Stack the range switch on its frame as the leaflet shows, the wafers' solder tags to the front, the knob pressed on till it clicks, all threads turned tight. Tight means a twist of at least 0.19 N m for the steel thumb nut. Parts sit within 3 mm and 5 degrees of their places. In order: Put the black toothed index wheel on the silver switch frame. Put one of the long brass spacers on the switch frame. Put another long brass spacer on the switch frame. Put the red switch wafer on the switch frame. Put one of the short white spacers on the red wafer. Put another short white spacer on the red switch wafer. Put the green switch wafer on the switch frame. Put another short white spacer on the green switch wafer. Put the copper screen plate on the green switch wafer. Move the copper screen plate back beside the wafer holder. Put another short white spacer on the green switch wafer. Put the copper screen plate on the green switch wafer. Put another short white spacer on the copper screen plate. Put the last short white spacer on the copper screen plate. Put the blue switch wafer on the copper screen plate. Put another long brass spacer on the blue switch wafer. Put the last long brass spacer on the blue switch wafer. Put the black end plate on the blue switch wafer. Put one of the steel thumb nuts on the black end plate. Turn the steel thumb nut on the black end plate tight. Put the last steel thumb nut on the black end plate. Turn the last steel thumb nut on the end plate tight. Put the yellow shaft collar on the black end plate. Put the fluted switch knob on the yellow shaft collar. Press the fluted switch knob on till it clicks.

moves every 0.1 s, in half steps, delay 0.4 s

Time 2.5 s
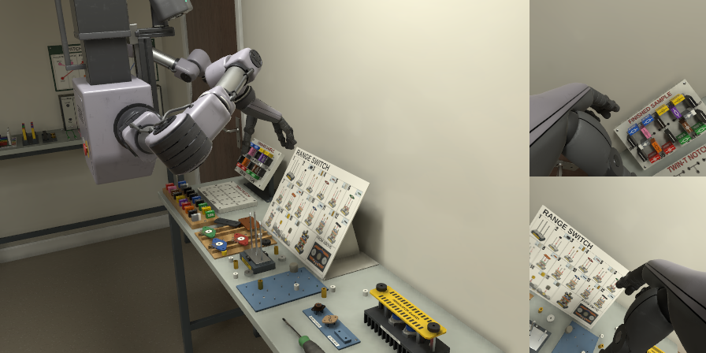C520 R498592564500600500590500543096t515488623i526605624m505606625r484606622l460602603e460564477 L460604739500600500410500457096t515512623i526395624m505394625r484394622l460398603e358532725

hold
Lm500502500
Lm500519499r501511501l500502501
Lm500544485r504542494l505524507
Lm500556462r505563467l511553495
Li500501500m500542456r504552447l512561467
Lm500519468r501524456l507540453
Lr500505478l502512465
Li500499500m500502493r500501493l499499484
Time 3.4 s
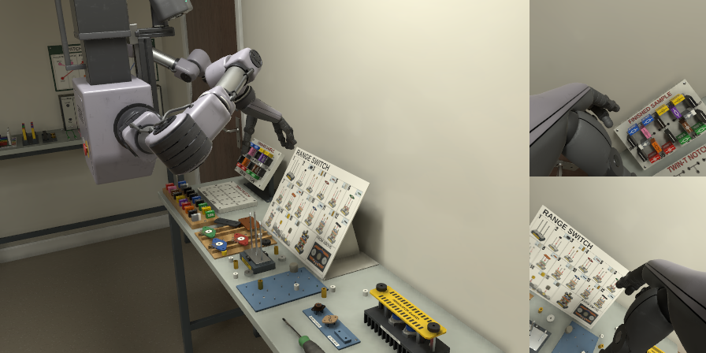C520 R498592564500600500590500543096t515488623i526605624m505606625r484606622l460602603e460564477 L460604739500600500410500457087t515512623i526395624m505426618r486421621l463412609e358532725

Lm500500495r500500495l500499494
R500496500e500496500 L500496500l500500496
R500486500e500486500 L500486500e500486500
R500470500e500470500 L500470500e500470500
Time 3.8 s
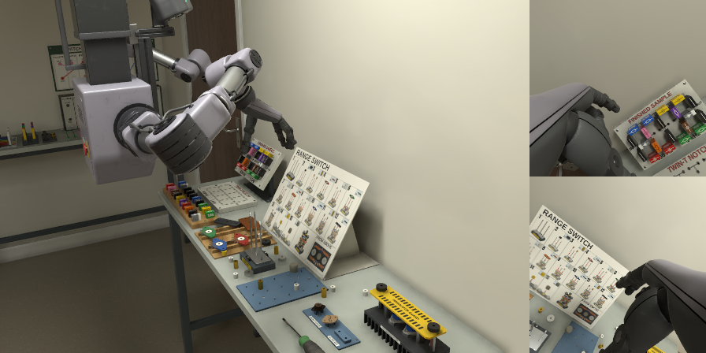C520 R498592564500600500590500543096t515488623i526605624m505606625r484606622l460602603e460564477 L460604739500600500410500457071t515512623i526396625m505456579r489461571l473463565e358532725

R500458500e494448498 L500458500e500458498
R500448500e476416499 L500448500e500448494
R500450500e476418499 L500450500e502450494
R500458500e494450500 L500458500e500458498
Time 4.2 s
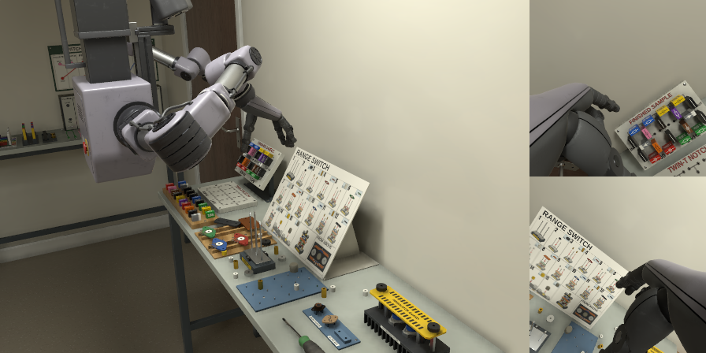C520 R498590564500600500590500543096t515488623i526605624m505606625r484606622l460602603e460562477 L460601739500600500410500457072t515512623i526395625m505456574r489460566l473463560e358530725

R500462502e504466500 L500462500e500462502
R500458502e500456500 L500458500e500458500
R500456500e500456500 L500458500e500456500
R500462500e504466500 L500462500e500462502
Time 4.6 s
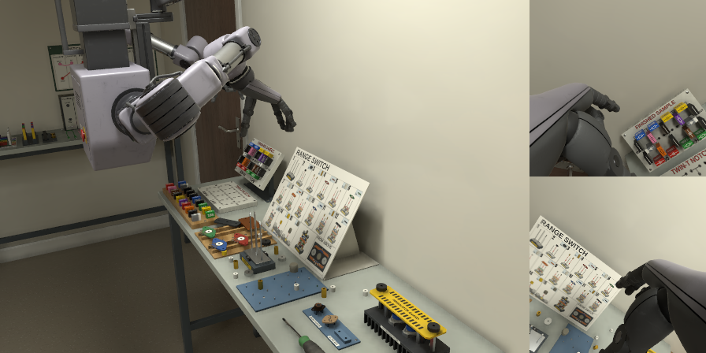C520 R498579564500600500590500543096t515488623i526605624m505606625r484606622l460602603e456547476 L460591739500600500410500457072t515512623i526395625m505456574r489460566l473463560e358520724

R500460500e504464500 L500460500e500460502
R500458500e500456500 L500458500e500458500
R500456500e500456500 L500456500e500456500
R500466500e516484501 L500466500e500466506
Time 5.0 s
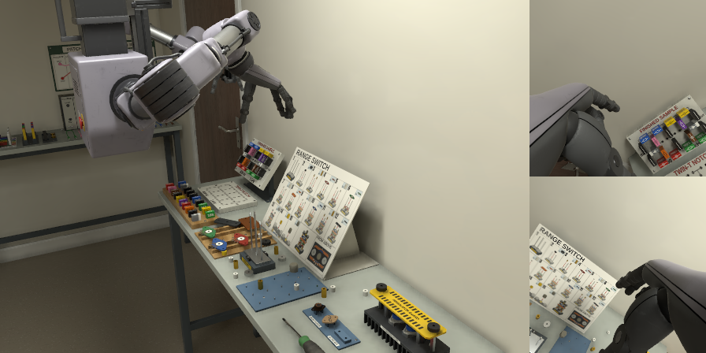C520 R498570564500600500590500543096t515488623i526605624m505606625r484606622l460602603e456539476 L460582739500600500410500457072t515512623i526395625m505456574r489460566l473463560e358512724

R500480500e528514503 L500480500e500478508
Re518514501
hold
hold
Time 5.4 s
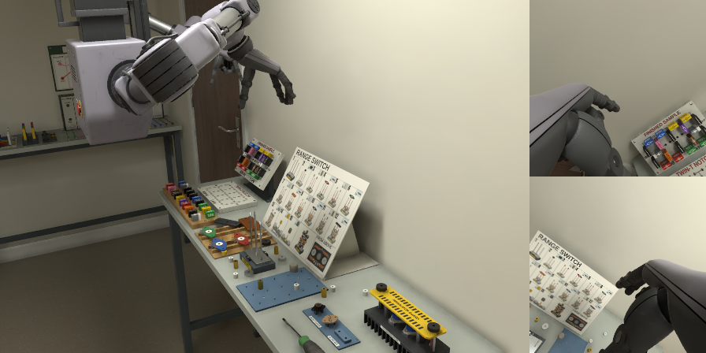C520 R498562564500600500590500543096t515488623i526605624m505606625r484606622l460602603e457530476 L460573739500600500410500457072t515512623i526395625m505456574r489460566l473463560e358503724

R500498500
hold
B500499499
B499494496
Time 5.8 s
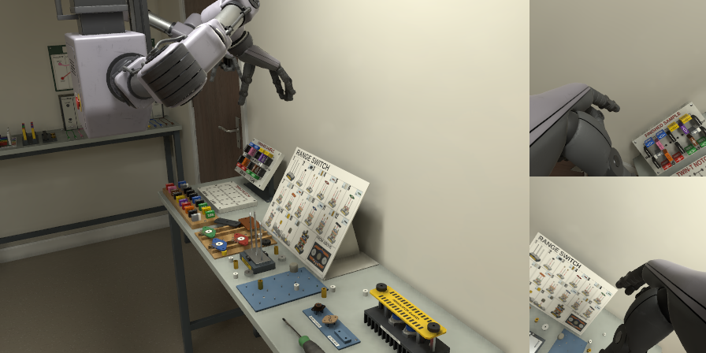C520 R498560564500600500590500543096t515488623i526605624m505606625r484606622l460602603e460532477 L460572739500600500410500457072t515512623i526395625m505456574r489460566l473463560e358500725

B497485490
B495476484
B493467478
B491459473
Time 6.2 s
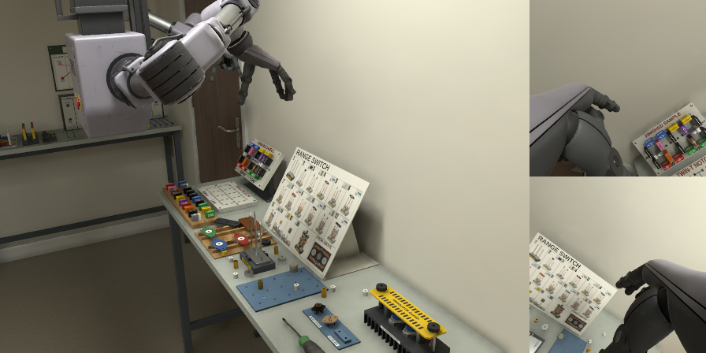C520 R498560564500600500590500543096t515488623i526605624m505606625r484606622l460602603e460531476 L460572739500600500410500457072t515512623i526395625m505456574r489460566l473463560e358500725

B490453468
B488447463
B486441459
B485437457
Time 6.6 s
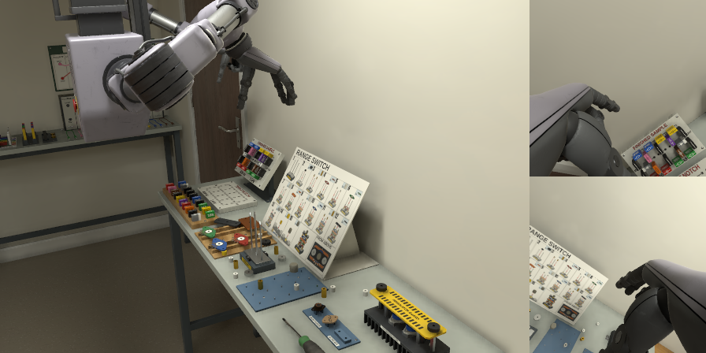C520 R498560547500600500593500538096t515488623i526605624m505606625r484606622l460602603e456531464 L470572724500600500407500462072t515512623i526395625m505456574r489460566l473463560e365500717

B485433455
B485432454
B484431453
B484432453
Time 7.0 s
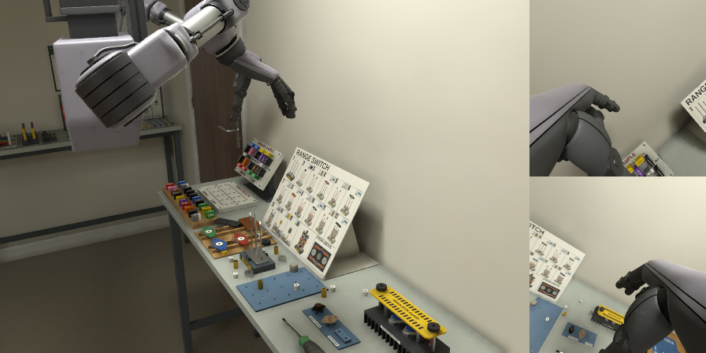C520 R497560512500600500596500527096t515488623i526605624m505606625r484606622l460602603e446531436 L488572691500600500404500473072t515512623i526395625m505456574r489460566l473463560e382500697

B484433454
B484435456
B485439458
B487443461
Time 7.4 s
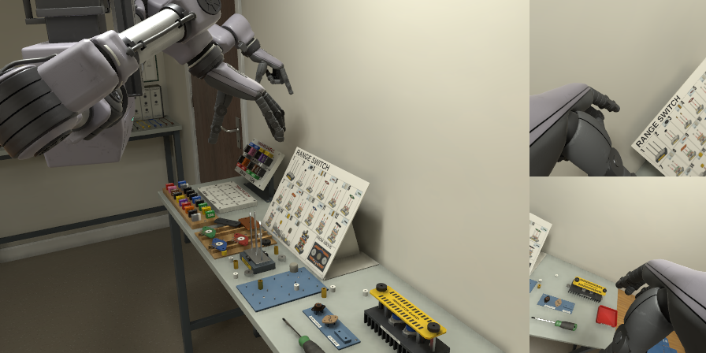C520 R489560469500600500599500514096t515488623i526605624m505606625r484606622l460602603e429531401 L505572647500600500401500486072t515512623i526395625m505456574r489460566l473463560e402500668

B489449465
B490455469
B492463474
B494470480
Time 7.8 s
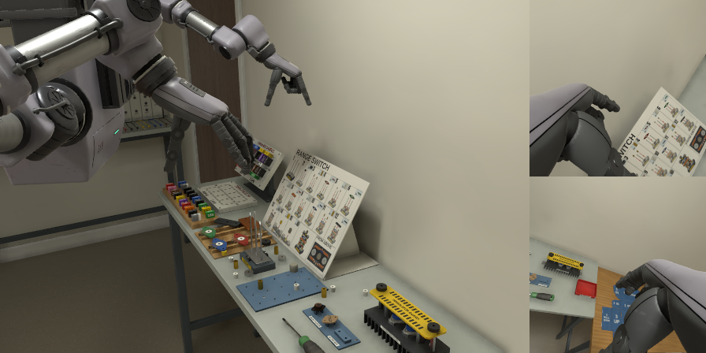C520 R476560429500600500600500501096t515488623i526605624m505606625r484606622l460602603e407531369 L515572604500600500400500499072t515512623i526395625m505456574r489460566l473463560e416500637

B496479486
B497487491
hold
hold
